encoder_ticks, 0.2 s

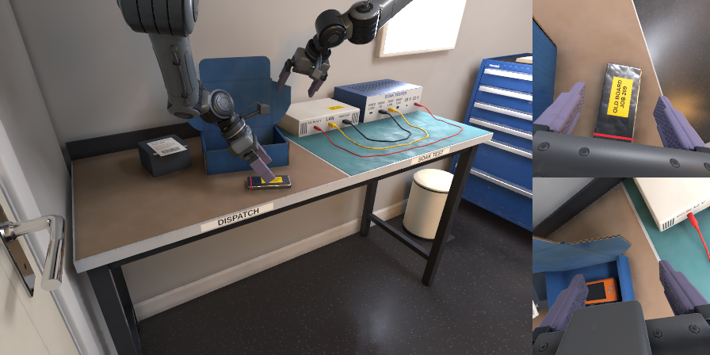R joints 36 37 -111 110 31 -62 91, 324 -76 208, 57 16 -81, -11 -96 -27, 94. L joints -19 12 -14 75 -56 -36 133, 148 87 50, -16 -55 -82, -96 28 0, 88. Torso joints 748. Base. Camera -559 354 434, 82 -31 -48, -36 -93 -1
2458,2471,782,3299,2405,1346,3085,94,1830,2187,1894,2903,1407,1633,3557,88,748,0,0,2048

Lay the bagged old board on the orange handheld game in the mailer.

2458,2471,782,3299,2404,1346,3086,94,1850,2177,1879,2847,1440,1649,3518,88,748,0,0,2048
